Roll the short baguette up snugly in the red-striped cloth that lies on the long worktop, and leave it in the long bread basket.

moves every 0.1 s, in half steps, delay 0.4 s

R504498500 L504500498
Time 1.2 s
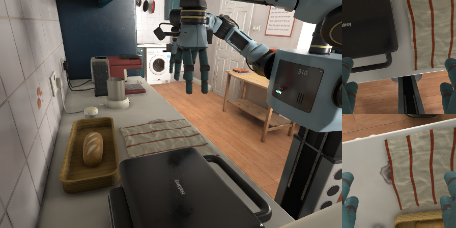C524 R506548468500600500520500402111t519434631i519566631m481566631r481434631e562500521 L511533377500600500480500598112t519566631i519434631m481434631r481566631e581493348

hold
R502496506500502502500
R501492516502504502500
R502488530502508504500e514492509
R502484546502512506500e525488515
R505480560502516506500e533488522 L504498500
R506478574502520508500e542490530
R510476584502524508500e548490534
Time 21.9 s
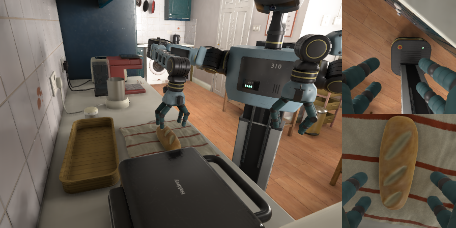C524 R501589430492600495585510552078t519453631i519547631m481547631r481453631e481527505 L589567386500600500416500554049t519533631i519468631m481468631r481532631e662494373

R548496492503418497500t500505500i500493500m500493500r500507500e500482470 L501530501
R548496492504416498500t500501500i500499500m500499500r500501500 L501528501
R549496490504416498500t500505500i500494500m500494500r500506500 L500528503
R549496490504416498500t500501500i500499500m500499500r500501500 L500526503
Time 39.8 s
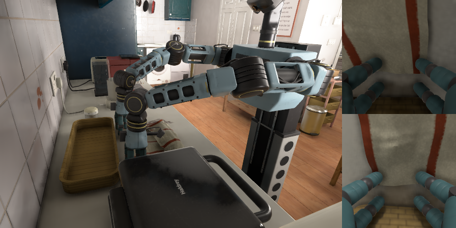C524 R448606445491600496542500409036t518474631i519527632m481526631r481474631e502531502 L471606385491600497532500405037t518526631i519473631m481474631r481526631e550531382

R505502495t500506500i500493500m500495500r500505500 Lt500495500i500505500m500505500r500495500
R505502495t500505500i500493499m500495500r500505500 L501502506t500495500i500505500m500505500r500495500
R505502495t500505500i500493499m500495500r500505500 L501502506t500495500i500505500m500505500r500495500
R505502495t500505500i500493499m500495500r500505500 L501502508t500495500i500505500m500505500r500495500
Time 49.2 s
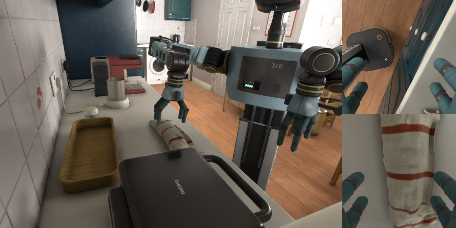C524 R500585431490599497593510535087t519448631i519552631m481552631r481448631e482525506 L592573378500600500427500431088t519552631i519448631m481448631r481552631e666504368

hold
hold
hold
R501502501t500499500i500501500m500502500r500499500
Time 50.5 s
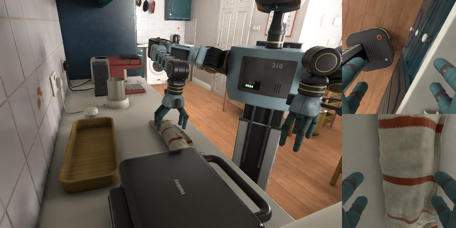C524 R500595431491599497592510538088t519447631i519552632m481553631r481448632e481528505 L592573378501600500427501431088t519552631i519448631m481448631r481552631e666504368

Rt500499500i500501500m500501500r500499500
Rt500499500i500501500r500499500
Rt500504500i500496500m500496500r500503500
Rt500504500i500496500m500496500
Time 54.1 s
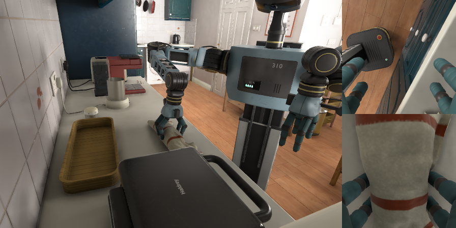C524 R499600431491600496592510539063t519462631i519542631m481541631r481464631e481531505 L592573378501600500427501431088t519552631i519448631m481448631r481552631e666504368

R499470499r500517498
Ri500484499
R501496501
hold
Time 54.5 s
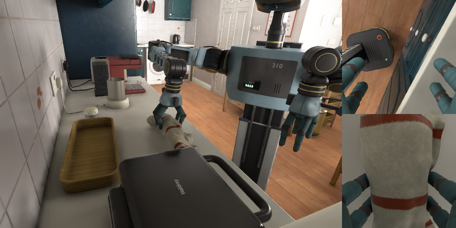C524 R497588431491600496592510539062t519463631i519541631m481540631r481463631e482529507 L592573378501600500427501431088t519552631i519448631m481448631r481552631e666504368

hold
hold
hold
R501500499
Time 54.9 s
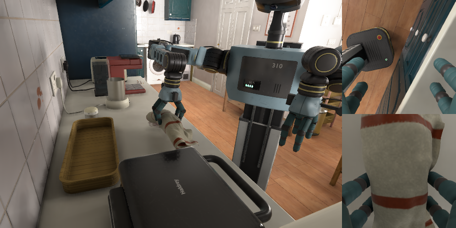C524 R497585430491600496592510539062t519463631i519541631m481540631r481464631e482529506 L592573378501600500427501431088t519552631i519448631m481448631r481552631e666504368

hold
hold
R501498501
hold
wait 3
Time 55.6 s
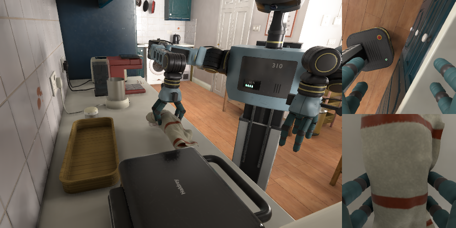C524 R497586430491600496592510539062t519463631i519541631m481540631r481464631e481529506 L592573378501600500427501431088t519552631i519448631m481448631r481552631e666504368

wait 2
R481476494
R458456483
R435446473
R419452466
R402466459500502503500e496480466
R386478455e496478461
R378486452499504504500e497476453
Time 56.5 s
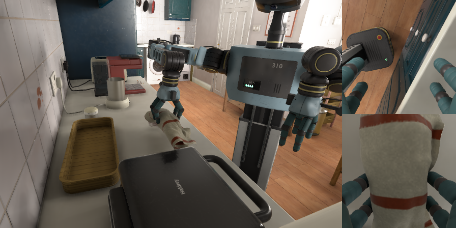C524 R491581428491600496592509539062t519463631i519541631m481540631r481464631e481528505 L592573378501600500427501431088t519552631i519448631m481448631r481552631e666504368

R375490452497506503500
R372492453499506504500
R372494453499506504500
R372496453
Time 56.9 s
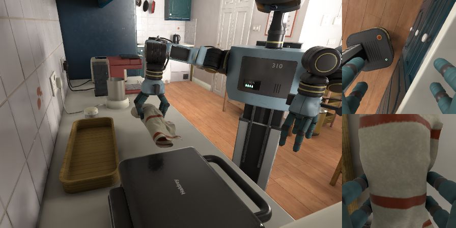C524 R473576420491600497592509538062t519463631i519541631m481540631r481464631e481524499 L592573378501600500427500431088t519552631i519448631m481448631r481552631e666504368

R375498455499504504500
R384506458
R394518462
R414532469
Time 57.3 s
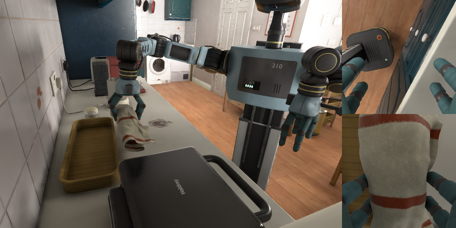C524 R452575412491600497593510535062t519463631i519541631m481540631r481464631e480522487 L592573378501600500427500431088t519552631i519448631m481448631r481552631e666504368

R434542477
R457546485
R476548491
R487550496
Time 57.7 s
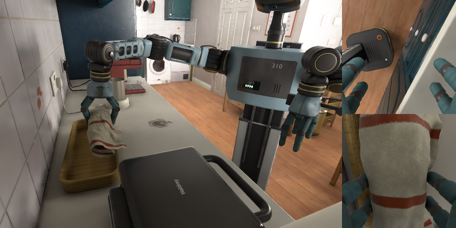C524 R435577406491600497594510534062t519463631i519541631m481540631r481464631e482524471 L592573378501600500427500431088t519552631i519448631m481448631r481552631e666504368

R494548500
R499534501
R501518501
R504504501499500501500
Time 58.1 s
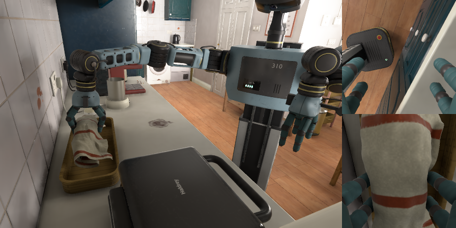C524 R427585403490599496594511534062t519463631i519541631m481540631r481464631e485529462 L592573378501600500427501431088t519552631i519448631m481448631r481552631e666504368

hold
hold
hold
hold
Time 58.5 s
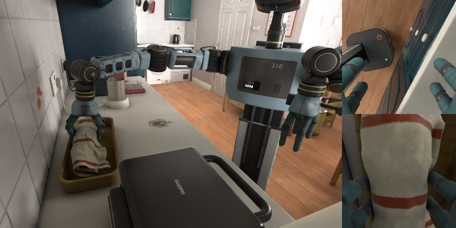C524 R426591403489599496593511534062t519463631i519541631m481540631r481464631e485532462 L592573378501600500427501431088t519552631i519448631m481448631r481552631e666504368

hold
hold
R504496504
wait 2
R504496501
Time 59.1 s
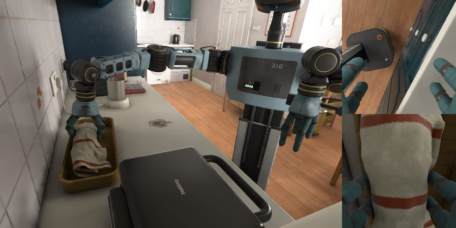C524 R426591403489599496593512534062t519463631i519541631m481541631r481464631e484531462 L592573378501600500427501431088t519552631i519448631m481448631r481552631e666504368

hold
hold
hold
hold
R505514510500502500500
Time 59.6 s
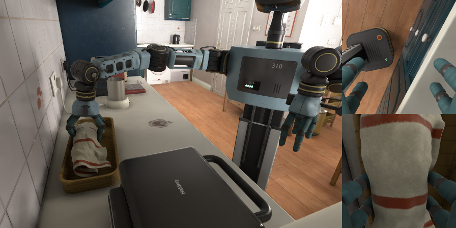C524 R426590403489599496593512534062t519463631i519541631m481541631r481464631e484531463 L592573378501600500427501431088t519552631i519448631m481448631r481552631e666504368

R508532515500504500500
R509548517
R512552514
R512546508
R512538505
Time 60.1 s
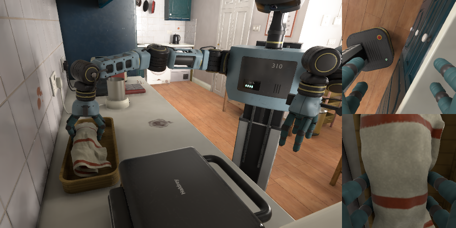C524 R427593404489599496594512533062t519463631i519541631m481541631r481464631e484532464 L592573378501600500427501431088t519552631i519448631m481448631r481552631e666504368

R509522502t500504500i500490500m500490500r500509499
R506510503t500495500i500500501m500500501r500497500
Rt500489500i500507500m500508500r500488500
Rt500489500i500508500m500509500r500487500
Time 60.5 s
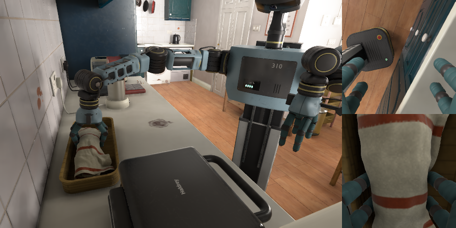C524 R428600405489599496594512532062t519463631i519541631m481541631r481464631e483535466 L592573378501600500427501431088t519552631i519448631m481448631r481552631e666504368

Rt500492500m500508499
Rt500497500r500495499
R504496501m500501500r500499500
hold
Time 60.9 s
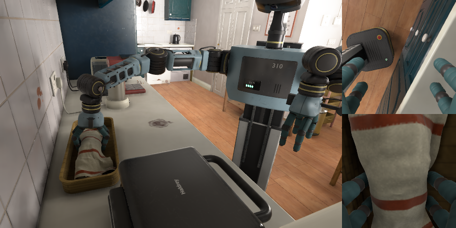C524 R428602406489599496594512532072t519456631i519544632m481544632r481458631e483535467 L592573378500600500427500431088t519552631i519448631m481448631r481552631e666504368

hold
hold
R504472501m500501500r500499500
R506446503t500499500i500501500
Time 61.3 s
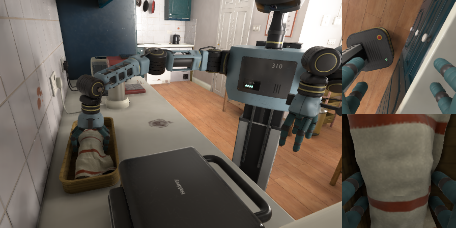C524 R428602406489599496594512532082t519451631i519549631m481549631r481451631e483535467 L592573378501600500427501431088t519552631i519448631m481448631r481552631e666504368

R510426504
R514424508t500498500i500502500m500502500r500498500
R520428511
R523432516i500502500e497462530
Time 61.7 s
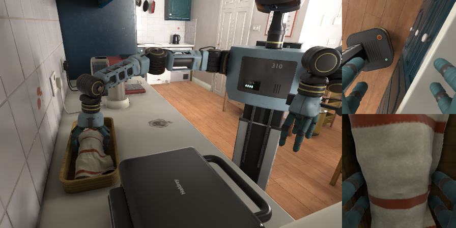C524 R428599405489599496594512532082t519451631i519549631m481549631r481451631e482534467 L591573378501600500427501431088t519552631i519448631m481448631r481552631e666504368

R534434528
R543436542t500499500m500501500r500499500
R555440559i500501500
R564442570t500499500i500501500m500502500r500498500
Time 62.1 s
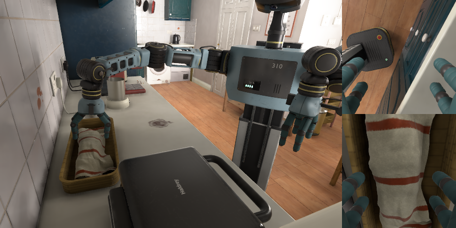C524 R431587407489599496594512532085t519449631i519551631m481551631r481449631e482528472 L592573378501600500427501431088t519552631i519448631m481448631r481552631e666504368

R571446579t500499500
R577450585t500499500i500501500
R581456589
R578460586
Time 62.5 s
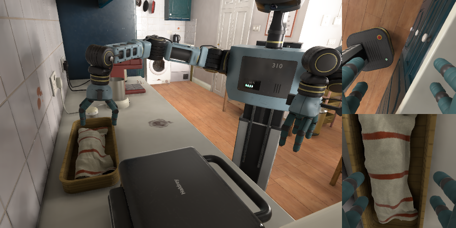C524 R439577415488599496594513532087t519448631i519552631m481552631r481448631e480523486 L592573378501600500427501431088t519552631i519448631m481448631r481552631e666504368

R556474563
R533486536
hold
hold
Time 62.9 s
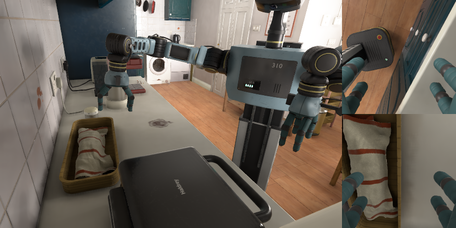C524 R451569429488599495594513532088t519447631i519552631m481553631r481447631e481525504 L592573378501600500427501431088t519552631i519448631m481448631r481552631e666504368

hold
hold
hold
hold
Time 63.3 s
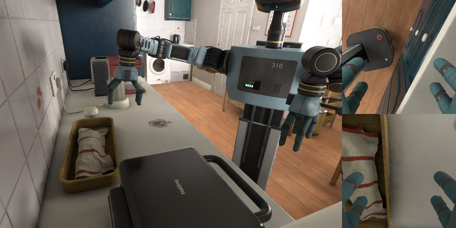C524 R455568433489599496594512532088t519447631i519552631m481553631r481447631e482527508 L592573378501600500427501431088t519552631i519448631m481448631r481552631e666504367

hold
hold
hold
hold
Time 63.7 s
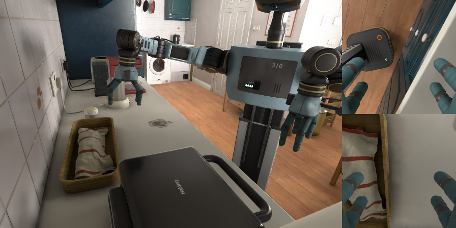C524 R455568433489599496594512532088t519447631i519552631m481553631r481447631e482527508 L592573378501600500427501431088t519552631i519448631m481448631r481552631e666504368

hold
hold
hold
hold
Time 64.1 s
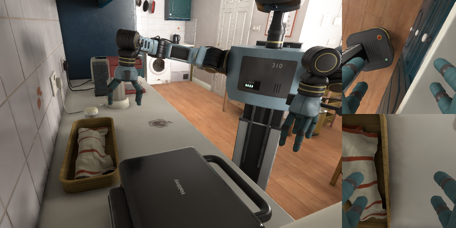C524 R455568433489599496594512532088t519447631i519552631m481553631r481447631e482527508 L592573378501600500427501431088t519552631i519448631m481448631r481552631e666504368

hold
hold
hold
hold
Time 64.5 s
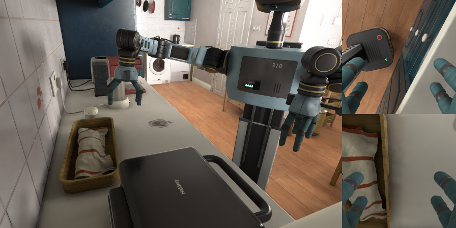C524 R455568433489599496594512532088t519447631i519552631m481553631r481447631e482527508 L592573378501600500427501431088t519552631i519448631m481448631r481552631e666504368

done
